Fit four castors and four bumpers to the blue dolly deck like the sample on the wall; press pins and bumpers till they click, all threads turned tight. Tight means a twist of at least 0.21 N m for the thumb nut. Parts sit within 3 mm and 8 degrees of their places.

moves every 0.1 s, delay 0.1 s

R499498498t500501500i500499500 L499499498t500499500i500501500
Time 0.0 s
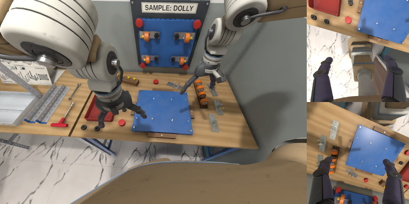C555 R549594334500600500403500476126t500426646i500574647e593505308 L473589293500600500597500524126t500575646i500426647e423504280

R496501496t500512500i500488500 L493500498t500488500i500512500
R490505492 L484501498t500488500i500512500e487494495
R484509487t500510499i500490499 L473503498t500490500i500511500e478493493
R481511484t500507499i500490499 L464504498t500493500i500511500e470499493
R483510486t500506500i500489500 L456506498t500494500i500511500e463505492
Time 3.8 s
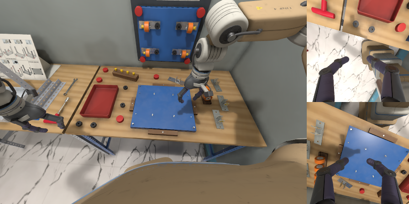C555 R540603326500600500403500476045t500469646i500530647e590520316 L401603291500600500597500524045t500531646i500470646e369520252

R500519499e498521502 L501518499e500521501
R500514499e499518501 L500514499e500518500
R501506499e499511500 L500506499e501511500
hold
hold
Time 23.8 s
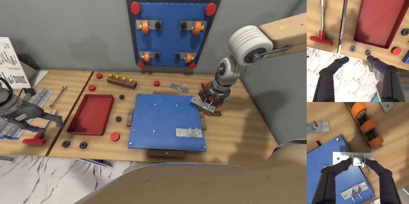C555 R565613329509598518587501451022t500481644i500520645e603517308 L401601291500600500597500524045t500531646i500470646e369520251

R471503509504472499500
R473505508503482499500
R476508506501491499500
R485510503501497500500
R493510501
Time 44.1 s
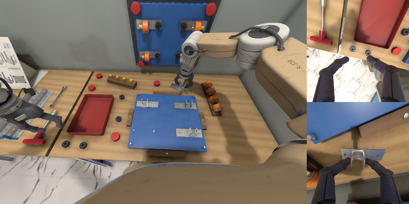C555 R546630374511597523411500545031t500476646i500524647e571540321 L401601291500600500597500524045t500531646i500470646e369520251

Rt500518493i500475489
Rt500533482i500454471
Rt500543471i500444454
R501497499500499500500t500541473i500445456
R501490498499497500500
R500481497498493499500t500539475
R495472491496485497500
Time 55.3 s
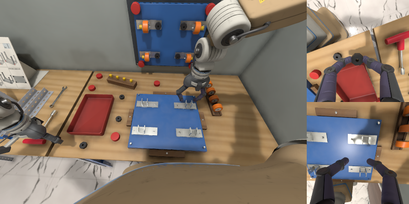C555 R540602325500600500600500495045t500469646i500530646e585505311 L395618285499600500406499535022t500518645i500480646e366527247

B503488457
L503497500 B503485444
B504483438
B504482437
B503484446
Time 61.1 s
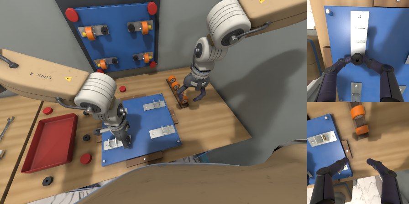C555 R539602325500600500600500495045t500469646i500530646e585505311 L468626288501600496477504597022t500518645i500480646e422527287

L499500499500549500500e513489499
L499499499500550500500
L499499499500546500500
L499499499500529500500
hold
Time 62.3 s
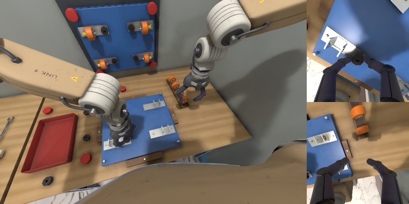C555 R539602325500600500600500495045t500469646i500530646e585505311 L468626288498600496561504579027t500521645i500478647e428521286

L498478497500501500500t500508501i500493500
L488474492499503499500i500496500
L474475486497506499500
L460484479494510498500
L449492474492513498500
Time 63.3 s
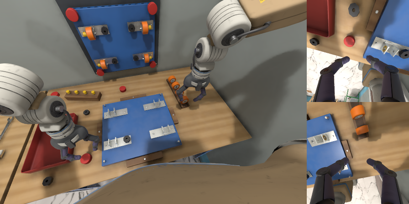C555 R539602325500600500600500495045t500469646i500530646e585505311 L432614270503597478586509551042t500530646i500471647e393511272

L443500471490518493500e456517463
L444501471491517493500e462517462
L448502473492515494500
L453508476493512495500
L461516481495509497500
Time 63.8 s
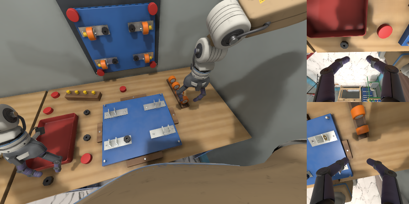C555 R540602325500600500600500495045t500469646i500530646e586505312 L404615255507592461598502522042t500530646i500471647e370520252

L473522486497506498500
L485524492
L494520496500501501500
L499514499
L501507499
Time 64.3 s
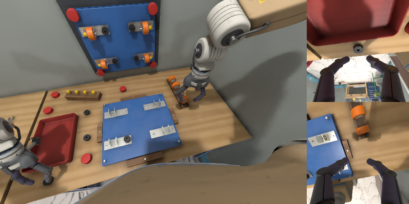C555 R540602325500600500600500495045t500469646i500530646e586505312 L393627250507590456599500515042t500530646i500471647e366528247

hold
L501499499
hold
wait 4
L502498500
hold
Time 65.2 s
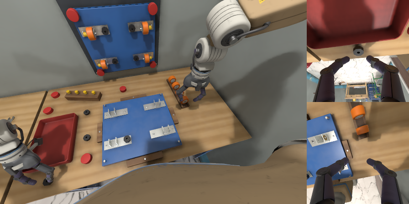C555 R540602325500600500600500495045t500469646i500530646e585505312 L393628250506590457599500515042t500530646i500471647e366529248

hold
hold
L502507499500499500500
L503515498500498500500e500516503
L503515499
L501511499
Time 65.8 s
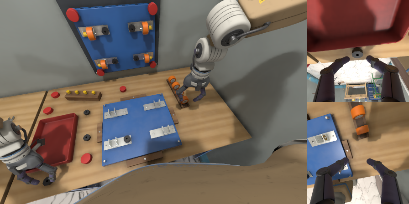C555 R540602325500600500600500495045t500469646i500530646e585505312 L394630250507590457599500516042t500530646i500471647e366532249

L501506499
hold
hold
hold
Lt500495500i500505500
hold
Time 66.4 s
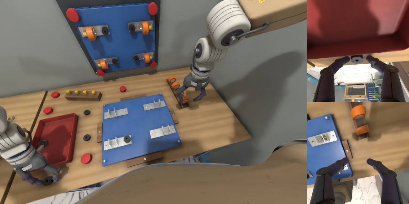C555 R540602325500600500600500495045t500469646i500530646e585505312 L394635250507590457599500517042t500530646i500471647e366534250

Lt500495500i500505500
Lt500495500i500505500
Lt500495500i500505500
Lt500495500i500505500
Lt500492497i500512496
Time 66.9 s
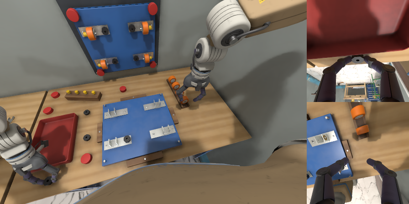C555 R540602325500600500600500495045t500469646i500530646e585505312 L394635250507590457599500517028t500522646i500478647e366534250

Lt500476488i500536481
Lt500462477i500552461
Lt500459472i500556453
L501494500
L501485500501498500500t500460474
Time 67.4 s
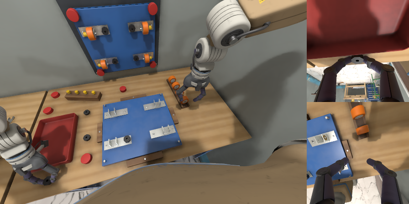C555 R540602325500600500600500495045t500469646i500530646e585505312 L394635250507590457599500517022t500518645i500480646e366534250

L505476503501496501500
L512470509501494501500
L522472518502491501500
L533479528502487502500
L541487535502483502500
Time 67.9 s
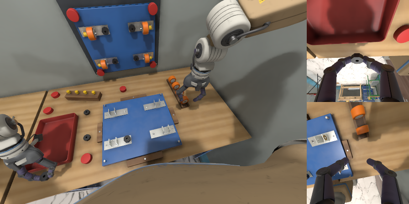C555 R540602326500600500600500495045t500469646i500530646e585505312 L399624255510591460597501526022t500518644i500479646e366528248

L545494539503481502500
L547497541503479501500
L548498540503477501500e521504528
L547498540503475500500e523503525
L547498541503474500500
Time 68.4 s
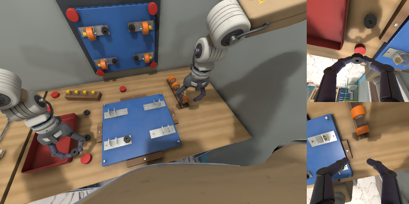C555 R540602325500600500600500495045t500469646i500530646e585505311 L423620275519593469582502558022t500518644i500479646e376528263

L546498541503474499500
L545499540502475498500
L545499540501475498500
L546499541501475498500
L546498541501476497500
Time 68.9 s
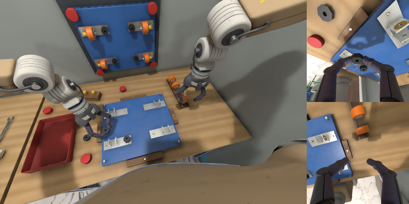C555 R540602325500600500600500495045t500469646i500530646e585505311 L448620298531593483547500588022t500518644i500479646e389532275

L545498540500478496500
L543499539500480496500
L542499538500482497500
L539499535500485497500
L535500532501488498500
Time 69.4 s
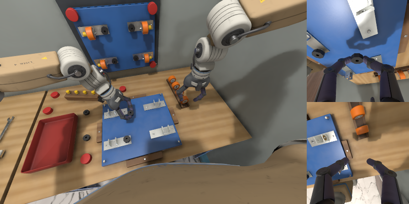C555 R539602325500600500600500495045t500469646i500530646e585505311 L473619320541591496510500600022t500518644i500479646e409538284

L529502527501492498500
L522505522501496499500
L515507515501498500500
L507509507
L502509502
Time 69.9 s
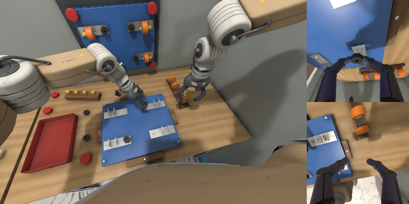C555 R539602325500600500600500495045t500469646i500530646e585505311 L488622333543590500497501600022t500518644i500479646e429541287

L499504499
hold
hold
Lt500462475i500556452
hold
hold
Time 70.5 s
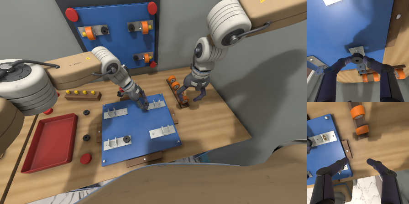C555 R539602325500600500600500495045t500469646i500530646e585505311 L489624334543590501497500600022t500518644i500480646e431543287

hold
hold
hold
L498499497
L497499496
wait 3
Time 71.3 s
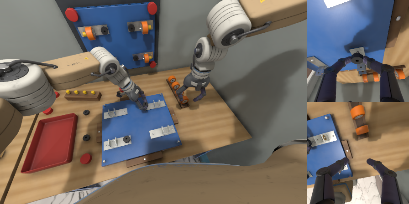C555 R539602325500600500600500495045t500469646i500530646e585505311 L488624334543590501497500600022t500518644i500480646e430543287

hold
Le501494499
Le501489501
hold
L499499499499500499500e504495500
L500500499498500499500
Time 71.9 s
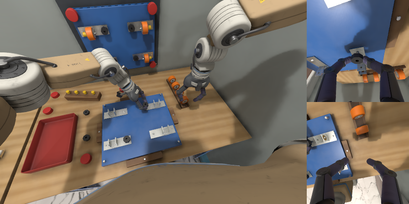C555 R539602325500600500600500495045t500469646i500530646e585505311 L488624334543590501497500600022t500518644i500480646e430540288

L500500499497500499500
L499501498
L499502498500500500500
L499502498
L499502498
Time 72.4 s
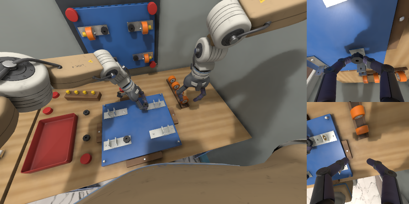C555 R539602325500600500600500495045t500469646i500530646e585505311 L488626334544590498497504600022t500518644i500480646e432540287

L499502498
L499501498500501500500
L498500497500505500500
L498500497500507500500
L498500497500508500500
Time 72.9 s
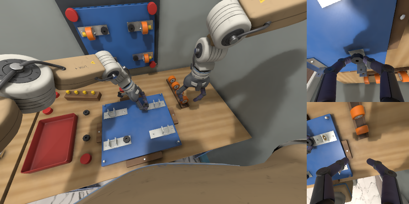C555 R539602325500600500600500495045t500469646i500530646e585505311 L489627334544590497501503600022t500518644i500480646e434541287

L498500498500508500500
L498499497500508501500
L498499497500506501500
L498499497500503500500
hold
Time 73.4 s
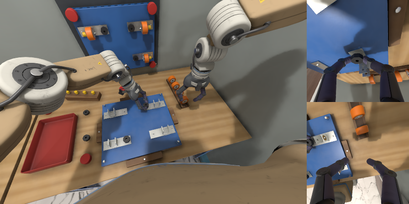C555 R539602325500600500600500495045t500469646i500530646e584505311 L489627334543590491514503599022t500518644i500480646e440542287

hold
L498498497t500479491i500535482
Lt500499500i500501500
L498497497t500502500i500498500
L498495497t500503500i500496500
L499487497t500507500i500494500
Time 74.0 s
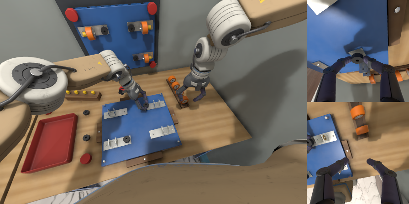C555 R539602325500600500600500495045t500469646i500530646e585505311 L489626334543590491514503599027t500521645i500477646e440542287

L497478497t500508500i500494500
L486473497499496502500t500506501
L472474495497492505500
L456481494495486507500
L445490493493482508500
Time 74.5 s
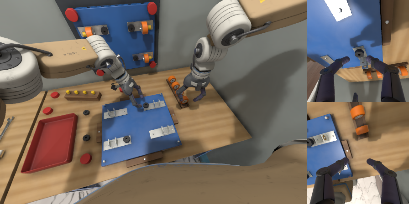C555 R539602325500600500600500495045t500469646i500530646e585505311 L480615334539592492506506600042t500530646i500471646e432533287

L440495493493478510500
L438498492493475512500
L439498492494474513500
L438499492495472513500e476492493
L438499493496472513500e479493493
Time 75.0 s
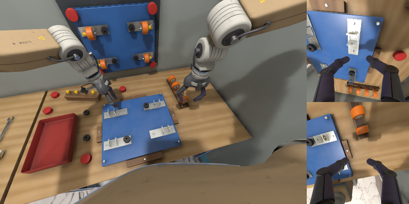C555 R539602325500600500600500495045t500469646i500530646e585505311 L448614331523597496460513591042t500530646i500471646e414526285

L440499493497473512500e481496493
L440500493499475511500e480498492
L442502493500477510500
L448508494500481508500
L458516495500486506500
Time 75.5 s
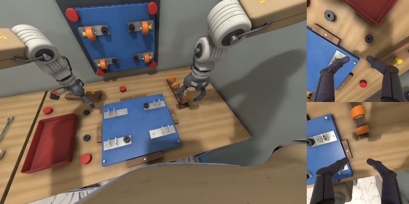C555 R540602325500600500600500495045t500469646i500530646e585505311 L416615329505600500421504561042t500530646i500471646e400524280

L472522496500491504500
L484524497501496502500
L494519498501499501500
L498514498
L501507498
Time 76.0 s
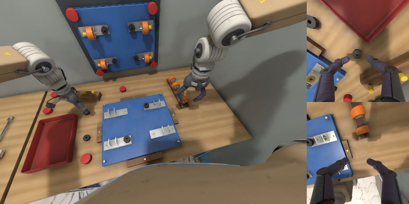C555 R540602325500600500600500495045t500469646i500530646e585505311 L404626328500600500415500552042t500530646i500471646e396531279

L501501499
hold
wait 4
L501498499
hold
hold
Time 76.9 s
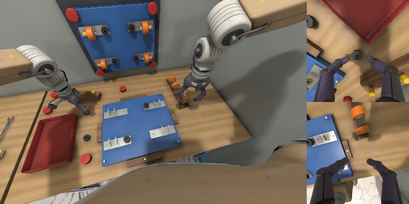C555 R540602325500600500600500495045t500469646i500530646e585505311 L405628328500600500415500552042t500530646i500471646e396532279

L501499498
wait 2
L501504499500497500500
L502509498500495500500
L501511498
L500510499500499500500
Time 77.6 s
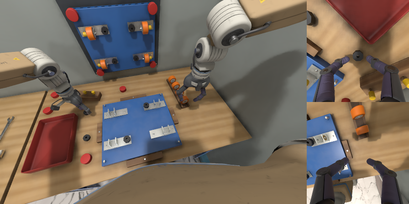C555 R540602325500600500600500495045t500469646i500530646e585505311 L405631328500600500412500548042t500530646i500471646e397534280

L500508499
L501506498
L500502498
hold
hold
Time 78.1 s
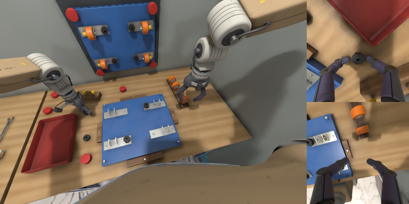C555 R540602325500600500600500495045t500469646i500530646e585505311 L405634328500600500412500548042t500530646i500471646e398537280

hold
Lt500495500i500505500
hold
Lt500495500
Lt500495500i500505500
Lt500495500
Lt500495500i500505500
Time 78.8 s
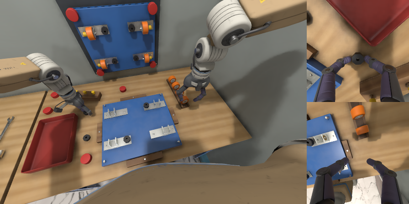C555 R540602325500600500600500495045t500469646i500530646e585505311 L405634328500600500412500548030t500523646i500476646e398537280

Lt500499500i500501500
Lt500483493i500526489
Lt500468482i500546471
Lt500458471i500556454
L501494498t500459472i500555455
L501485498t500460473
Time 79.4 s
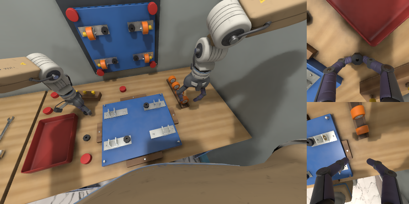C555 R540602325500600500600500495045t500469646i500530646e585505311 L405634328500600500412500548022t500518644i500479646e398537280

L502473498t500461474
L506464498500499500500
L517460498
L534463498500498500500
L549472498e525483509
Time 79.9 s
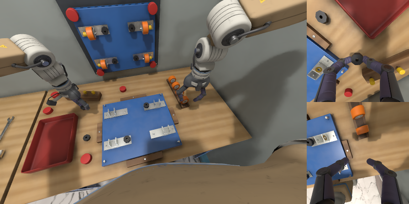C555 R540602325500600500600500495045t500469646i500530646e586505311 L409620328500600500412500547022t500518644i500479646e397528279

L558485497499498500500
L562494497499497500500
L564499497
L560502497500498499500
L552506497
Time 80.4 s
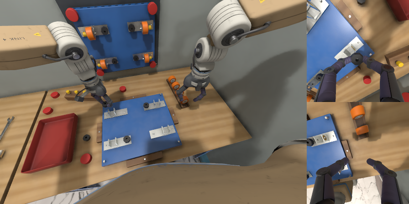C555 R539602325500600500600500495045t500469646i500530646e585505311 L442613327499600500410499543022t500518644i500479646e412524284

L541512497
L529519498
L515521498
L506518498
L500511498
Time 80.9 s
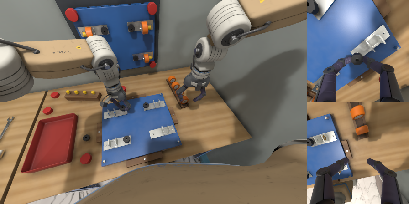C555 R539602325500600500600500495045t500469646i500530646e585505311 L459622327500600499409500542022t500518644i500479646e427531287

L499504498
hold
hold
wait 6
L498499498
hold
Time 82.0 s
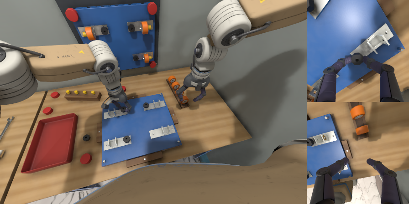C555 R539602325500600500600500495045t500469646i500530646e585505311 L459624327500600500409500543022t500518644i500479646e428533287

hold
hold
L498499499500499499500t500461475i500556454
L497499500499499497500
L497501499
L498502498
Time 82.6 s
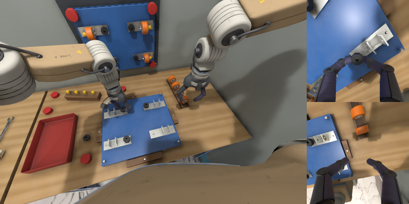C555 R539602325500600500600500495045t500469646i500530646e585505311 L458624327503600499409503542022t500518644i500479645e427533287

L499502498
L500502498
L500502498
L499502499500504500500
L499500498500520500500
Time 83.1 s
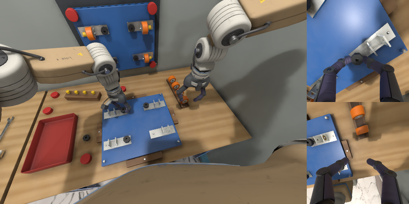C555 R539602325500600500600500495045t500469646i500530646e585505311 L459626327503600499409503542022t500518644i500479645e426535287

L499500498501538500500
L499500499500547500500
L499500499500549500500
L499500498500549500500
L499500498500549500500e509499500
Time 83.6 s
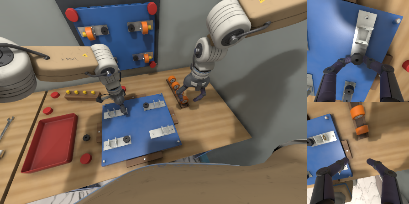C555 R539602325500600500600500495045t500469646i500530646e585505311 L459626327502600497460503592022t500518644i500479645e430532288

L499500498500550500500e507504500
L499500498500549500500
L499499498500549500500e506502501
L499499498501546500500
L498499498501529500500
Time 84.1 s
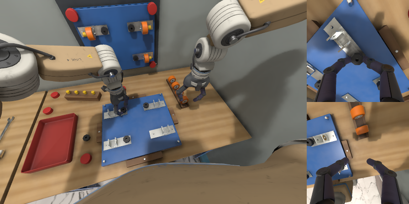C555 R539602325500600500600500495045t500469646i500530646e585505311 L459627327499600497547503588022t500518644i500479645e433531287

L498498498500510500500
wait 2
Lt500469483i500547469
L498497499t500489496i500519493
Lt500501500i500499500
L498495499t500503500i500497500
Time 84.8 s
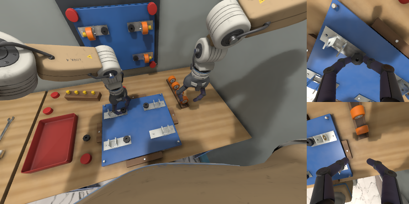C555 R539602325500600500600500495045t500469646i500530646e585505311 L459627327499600497562503578022t500518644i500479646e433530287

L499486499t500504500i500496500
L498478497500499500500t500508500i500494500
L493475492501494499500t500507501
L487478488502488499500e472487497
L482484484502485498500e465493496
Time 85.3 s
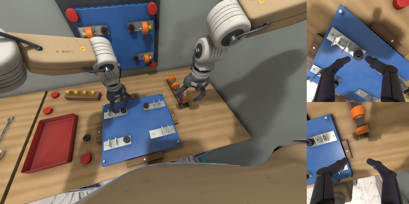C555 R539602325500600500600500495045t500469646i500530646e585505311 L458619326499600498559502581038t500527645i500472646e429524286

L479490481502483497500
L476494479502479497500t500501500
L475496477502475496500
L472498475502471495500
L470499474502469494500
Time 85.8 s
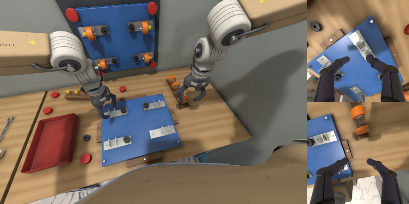C555 R539602325500600500600500495045t500469646i500530646e585505311 L447614317504600504526495596042t500529646i500471646e406522282

L468500472502466493500
L468499472502465492500
L467500471501465491500
L468503472500468491500
L469509473499471492500e464511460
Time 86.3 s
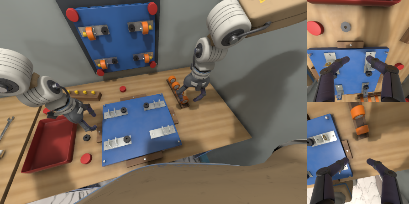C555 R540602325500600500600500495045t500469646i500530646e585505311 L430614303513598513464492593042t500530646i500471646e379527266

L472515475499475493500
L479521481499483495500
L487524488499491497500
L495521494
L499515497
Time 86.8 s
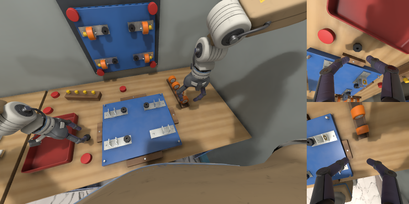C555 R540602326500600500600500495045t500469646i500530646e586505312 L418623293518597518431499572042t500530646i500471646e366535250

L500507499
L501501499
hold
hold
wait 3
L502498500
